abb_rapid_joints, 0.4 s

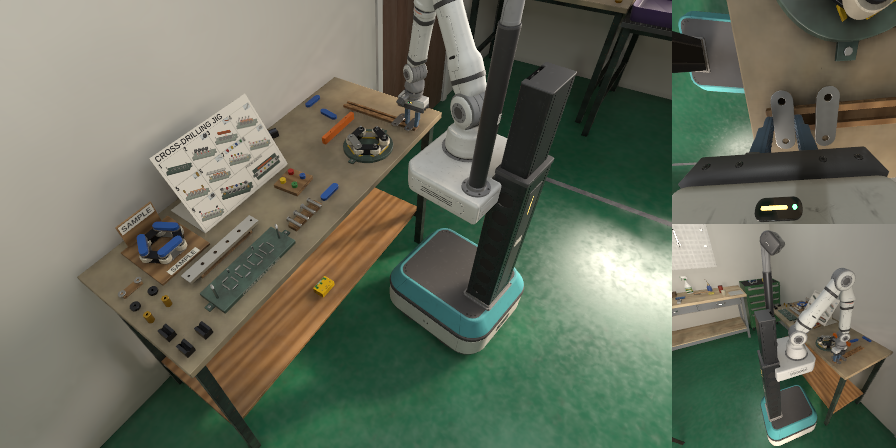R joints 17 28 144 2 9 -118, 361 -88 24, 1 0 -100, 99 16 1, 29. Torso joints 540. Base. Camera -546 1135 1136, 51 -43 -75, -71 -70 -8
MoveAbsJ [16.5,27.6,143.5,1.8,8.6,-117.6], vmax, fine, tool0;
g_MoveTo 29.2;
Set_torso [540.1];
Set_base [0.0,0.0,0.0];

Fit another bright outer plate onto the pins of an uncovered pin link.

MoveAbsJ [15.7,20.4,143.7,1.1,15.6,-116.0], vmax, fine, tool0;
g_MoveTo 20.1;
